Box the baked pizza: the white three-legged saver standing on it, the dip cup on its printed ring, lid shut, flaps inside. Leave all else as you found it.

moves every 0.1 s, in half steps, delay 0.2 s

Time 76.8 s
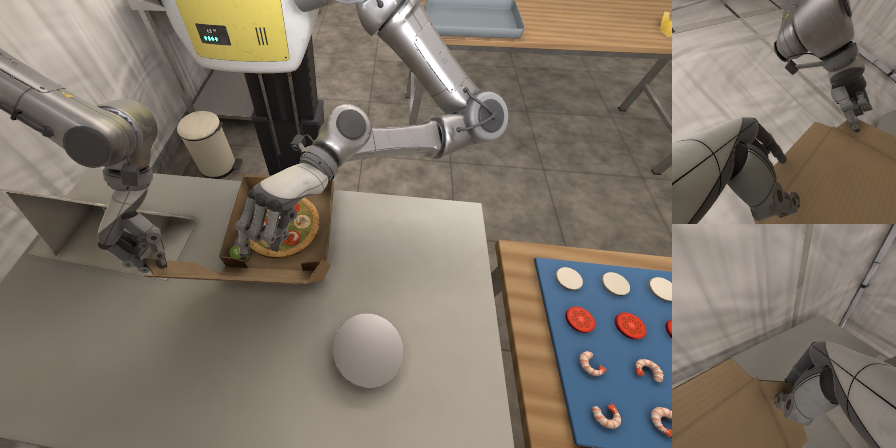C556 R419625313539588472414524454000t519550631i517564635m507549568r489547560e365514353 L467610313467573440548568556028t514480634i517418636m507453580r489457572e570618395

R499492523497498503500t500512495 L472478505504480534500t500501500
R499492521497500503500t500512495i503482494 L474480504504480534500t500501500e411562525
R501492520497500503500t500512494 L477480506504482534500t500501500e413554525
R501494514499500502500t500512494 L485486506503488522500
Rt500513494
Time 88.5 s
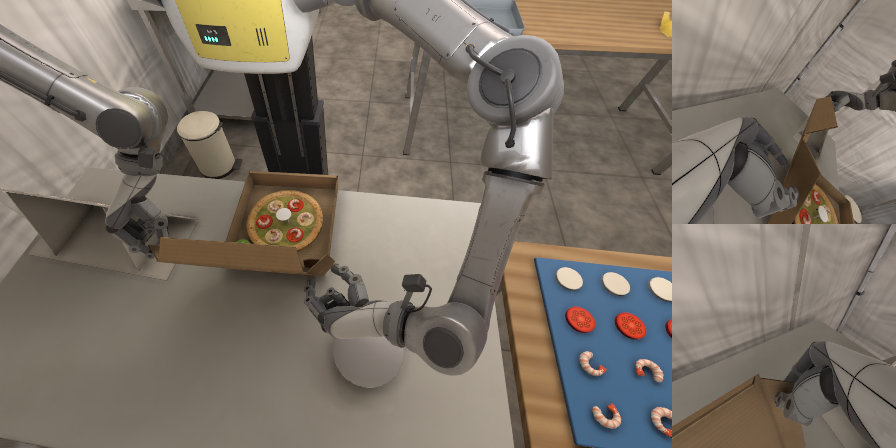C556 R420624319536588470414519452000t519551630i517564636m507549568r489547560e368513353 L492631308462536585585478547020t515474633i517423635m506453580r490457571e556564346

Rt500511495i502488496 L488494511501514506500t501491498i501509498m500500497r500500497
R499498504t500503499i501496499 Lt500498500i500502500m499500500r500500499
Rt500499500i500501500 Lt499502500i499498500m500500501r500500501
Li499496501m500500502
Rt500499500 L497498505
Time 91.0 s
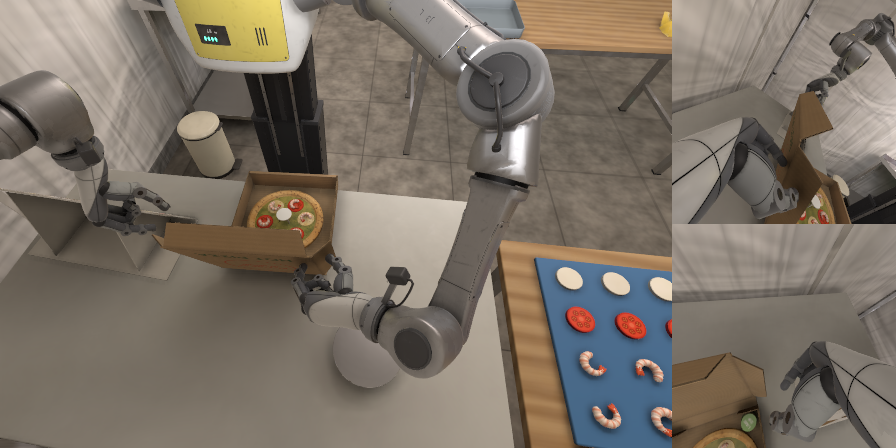C556 R411621335550582527439556444020t515526634i517575635m507548580r489544571e338513366 L489629314475542587594488533019t514475634i516425635m507453580r489456571e555562345

R501492539530478489500 L503484547478500501500e540464529
R502496541528478489500 L503486549478498503500
R502498543528478489500 L504488550476500504500
R504500544529478491500t500498500i500502500 L504492552476500502500i500501499
R504502544531478491500e505536485 L502492553476500502500
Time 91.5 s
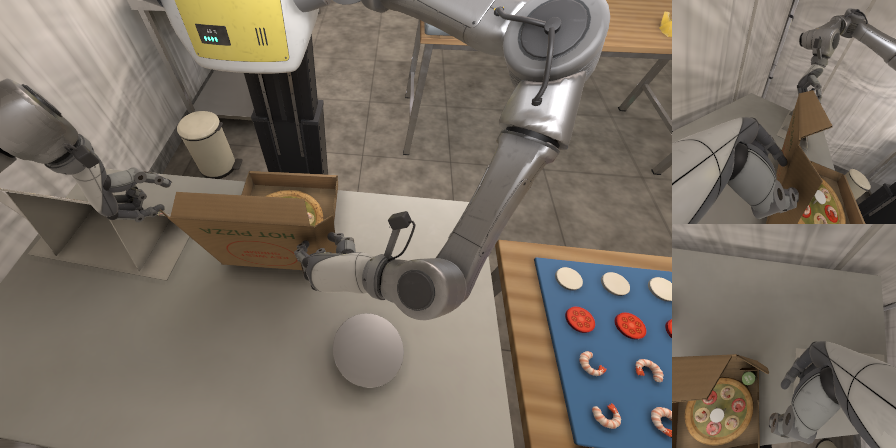C556 R412618346549567556456575450023t514524634i517578635m507548580r489544571e331522367 L490626325474558578594496535020t514475634i516424636m507453580r489456571e568553354

R504504544530478489500 L504494552476500502500
R505508540528478489500 L504496550476500504500
R505510538529478491500t500498500i500502500 L504498550478500503500
R505512538529478491500 L503500549478500501500
R505510536527480492500 L502500543480500501500
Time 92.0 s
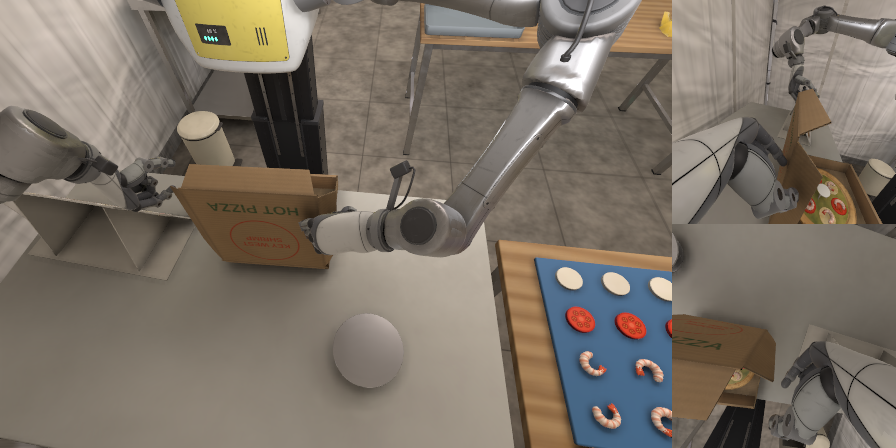C556 R413618357540545580472589464026t514522634i517580635m507548580r489544571e332531364 L491625337473573563594505534020t514475634i516424635m507453580r489456571e579547366

R502506524517488494500 L501500529488500501500
Ri499500500
hold
Li500501501
R498498500499500496500 L499498502500498502500t500499500i501501500
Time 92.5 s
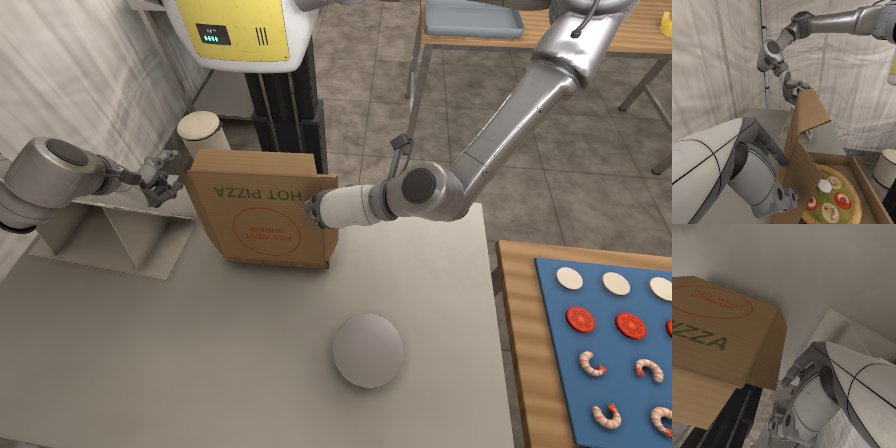C556 R414619364531528591481596478028t514520634i517581635m507548580r489544571e334539360 L492626345472580553594511533020t514475634i516424635m507453580r489456571e584545374

R501492498497504486500 L499494506505490503500t500495499i501506499m500500497r500500498
R505488495496510474500 L500492510507480504500t500500501i500501500m500499500r500501500
R507486496494512468500 L499490513509476504500t500499500i500503500r500500499
R507488496495512470500e465524525 L499490513507474504500t500496500i500506499m500500498r500500498
R511492502497508478500 L499492513505472505500t500499500i499500500m500500501r500500501
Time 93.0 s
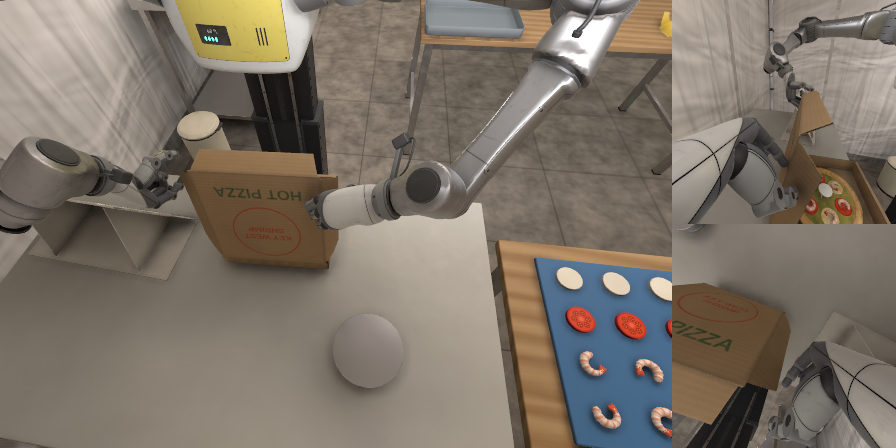C556 R415618363536526590489597476028t514520634i516582635m507548580r489544571e330541363 L492625345467578553591512540016t515472633i517427635m507453579r489457570e586545376

R518496508499504488500 L498498511502468508500i499499500
R524500515 L496500511502466508500t500497500i500501500m500500501r500500501
R528500514i501499500 L496500509500466508500t500493499i501507499m500500497r500499497
R527500510 L496502509499466506500t501490498i501508498r500500497
R527500508i502499501 L495502512499466506500t501493498i501504499m500500496r500500497
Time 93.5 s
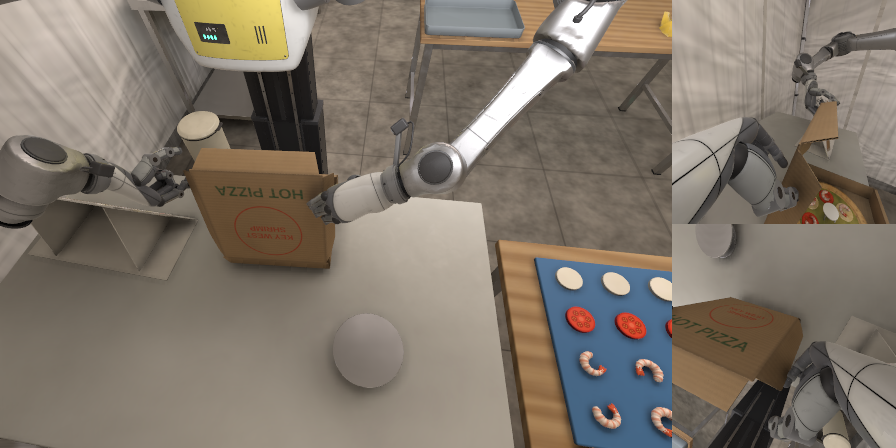C556 R419617363544522587503597475028t514520634i515582635m507548580r489544571e326545366 L491624347450574545577513562018t514474634i516427635m507453580r489457571e591545386

R524500505 L493502512499466506500t500499500i499495501m500500502r500500503
R521500503i503499501 L492502510500468508500t500501500m500500504
R519498502i503498500 L489502513499472506500t500497500i499500500m500500503r500500502
R516498500 L489502513499474506500t501493499i501506499m500500498r500500498
R514498499 L490502511499476504500t500493499r500500497
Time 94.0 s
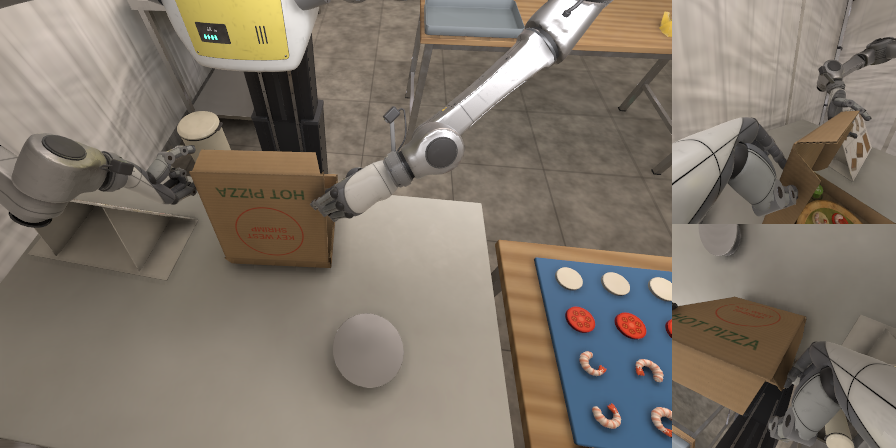C556 R425617365545522587502597475029t514520634i515582636m507548580r489544571e329547363 L490624347435570529555517582015t515472634i516429635m507453579r489457571e597551400

R510498500 L493500506499482504500t500494499m500500496r500500497
Ri502498500 L495500503t500501501i499495501m499500502r500500502
Lt500502501i499494501
R500498502 Li499494501m500500502
R501498506498500499500 L493500506i499498500m500500502
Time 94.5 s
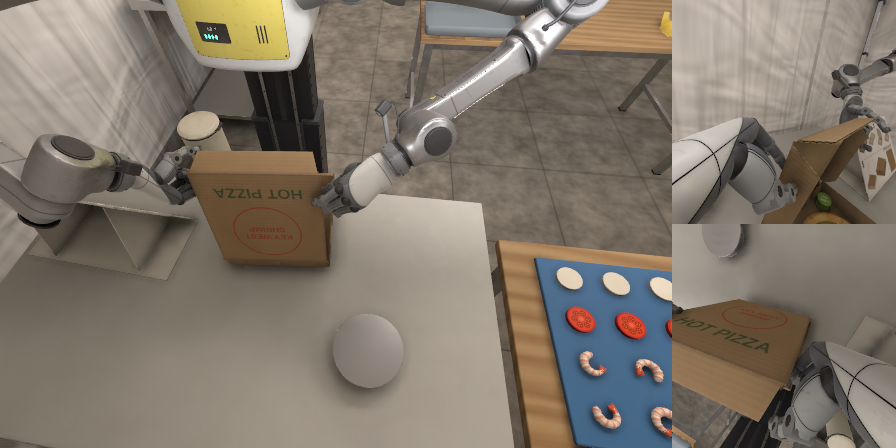C556 R428617364545522587502597475028t514520634i516581636m507548580r489544571e331547362 L490624348429568519541518589010t515469633i517433635m507453576r489457568e599565413

R501504522489500498500e500486502 L493504522492498500500t500502501
R502512543482498500500e495480505 L495506540482498500500i500501500
R503516555477498499500 L497510554476500502500
R501518557475500500500i501500500 L497512556476500502500
R500520553475500500500 L494514553476500502500t500499501
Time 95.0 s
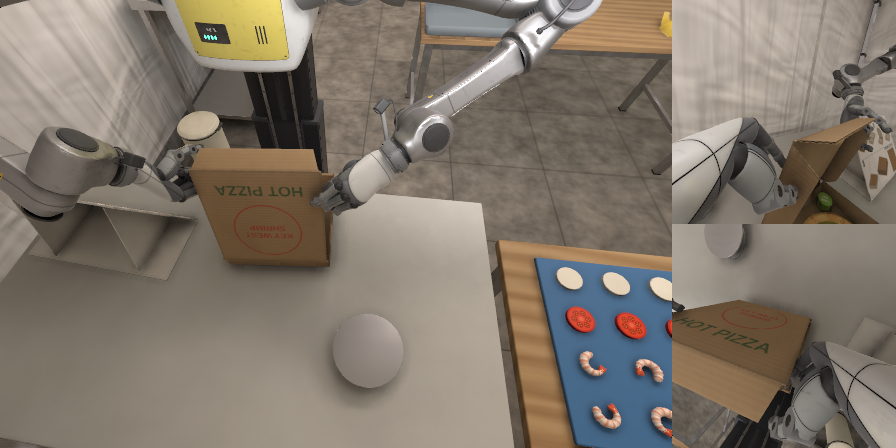C556 R428619368544527585502595469027t514520634i517580635m507548580r489544571e330545362 L490625351429569514541523589015t515472634i516428635m507453580r489456571e600570420

R502524551475498500500 L495516548476498502500
R501528549475498500500i501500500 L497520546476500502500t500499500
R501530547475500500500e522474489 L495522547476500502500t501498500
R501532547475500500500 L495526547476500502500
R501530545475498500500 L496524544476500502500t501498499
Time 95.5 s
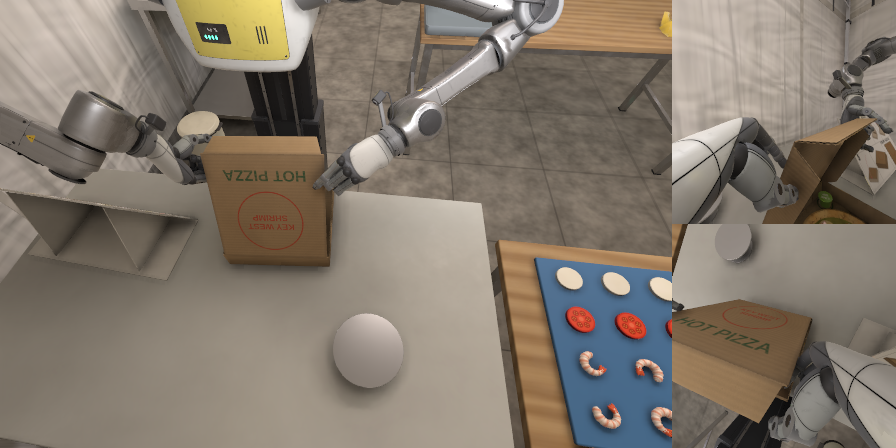C556 R428626381544544578502587450028t514520634i517580635m507548580r489544571e329541364 L490628363429570500540541582015t515472635i516428636m507453580r489456571e597582441

R502520533484498500500 L495518530484500502500
L495508514492500502500
Lt501498500
Ri501499500
R499502504498498500500 L495502505498500500500
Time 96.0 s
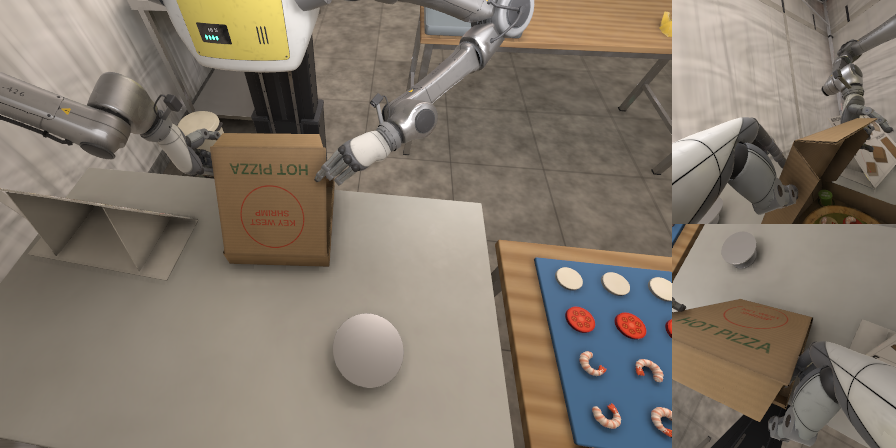C556 R429633389545556570501578437028t514520634i516582635m507548580r489544571e335535360 L490633371429569489540554574014t515471634i516428636m507453580r489456571e592589456

R498516519490498500500 L494512518490500500500
R498532535480498501500 L495524532480500501500
R500540541474498502500i500501500e529542477 L495532540474500502500
R503544538473500500500e513574485 L495534540472500503500t501497499e463532558
R502546534475500500500 L495538538472500503500
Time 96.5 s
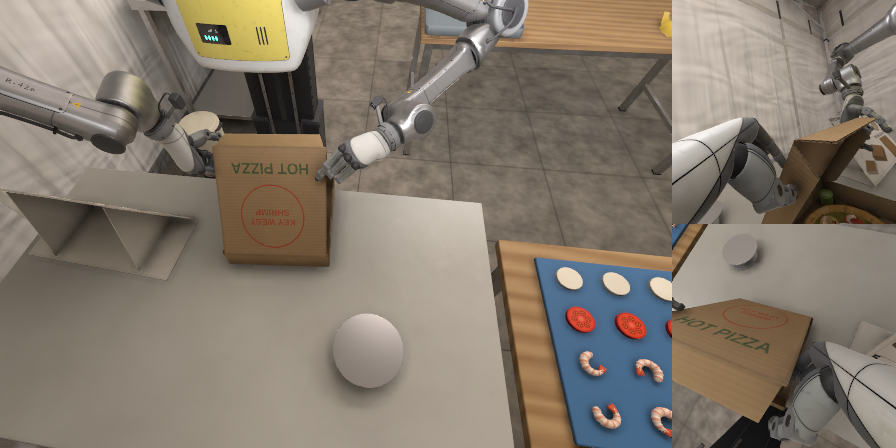C556 R428636392544560567502574432028t514520634i517581635m507548580r489544571e339536358 L490635374429568484540559570014t515471634i516428636m507453580r489456571e590591461

R501548531482500500500 L494540536471500501500
R503550528492500500500i501499501 L494544536469500501500
R502550526504500499500 L497548538467500502500
R501552522510500500500 L497552538467500502500
R500552518510498500500e512536497 L496552534467500502500
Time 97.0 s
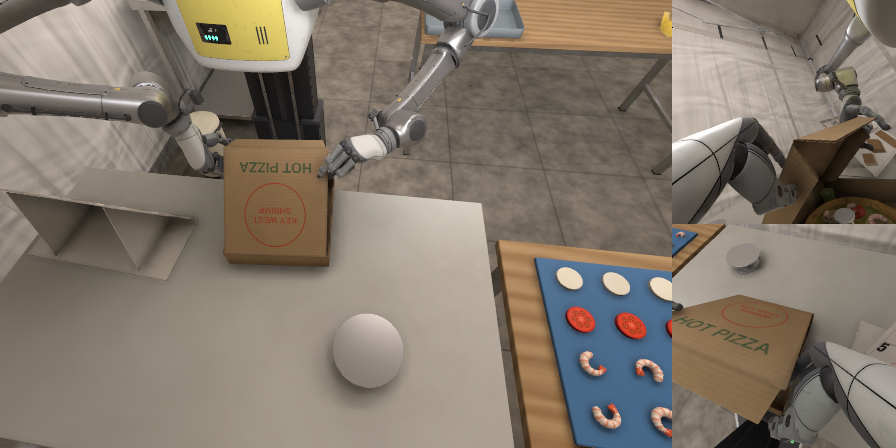C556 R429648399544570556501562421028t514520634i516582635m507548580r489544571e339557356 L491645382428561468540575554014t515471634i516428636m507453580r489456571e580598476

R501536514506498501500 L495536522478502501500
R502514508i502498500 L494516510
Ri502497499
hold
Lt500498501
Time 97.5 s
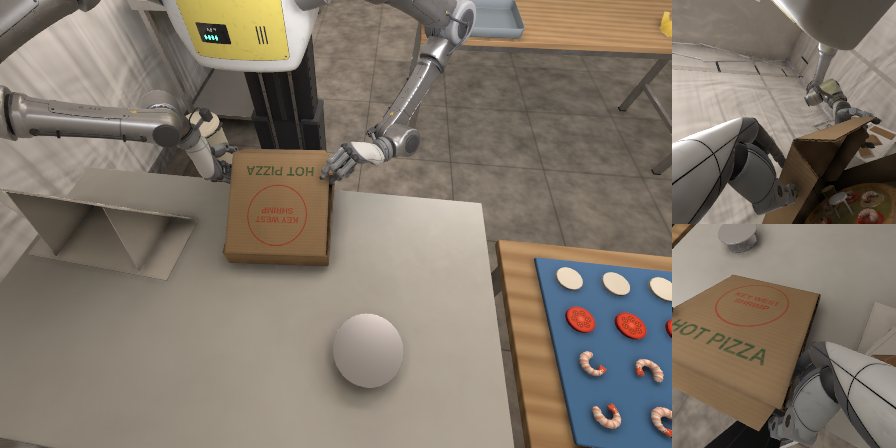C556 R429658403544566561501567426029t514520634i516582636m507548580r489544571e341565356 L491654388428553455539585536013t515470634i516428636m507453580r489456571e572605481

R490498502 L504496501t500503501i500497500
R469494501 L522492499t499505501i500496500
R453488493500500498500t500502500i500498500 L533488500505500503500t500504500i500498500
R452480472t501505500i499495500 L526486506514502505500t499506500i500496500
R462474445500498500500t501509500i499492500 L512482514524504505500t499506500i500494500
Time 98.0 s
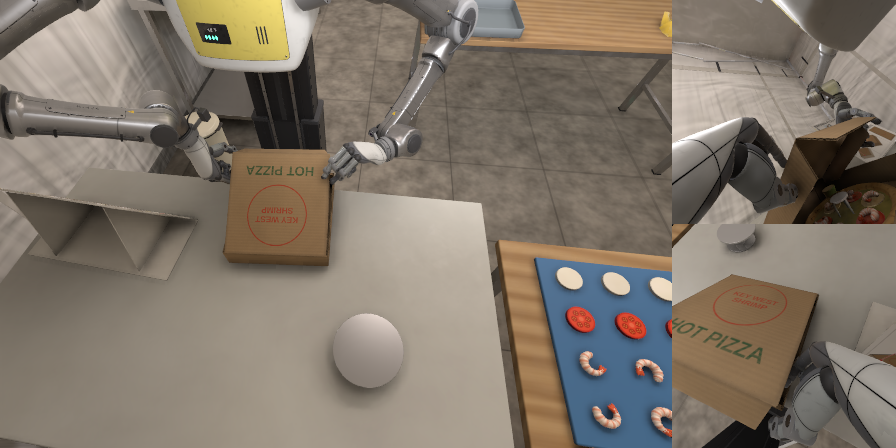C556 R426658403543567561501567426028t514520634i517580635m507548580r489544571e338564358 L493653388427553456539584536015t515471634i517426636m507453580r489456571e573604481

R480468416502496501500t502510501i500490501e540372476 L498482519532504507500
R503470403503496505500t501509500i500491500e591368458 L493484520534504506500
R529482407504494509500t500502500i500496500e635386447 L491486521532504507500
R546496417505490511500t501503500i500497500e639424454 L491486521530506507500
R560508414503488514500t500501499i501497499e586490471 L489484523532506507500
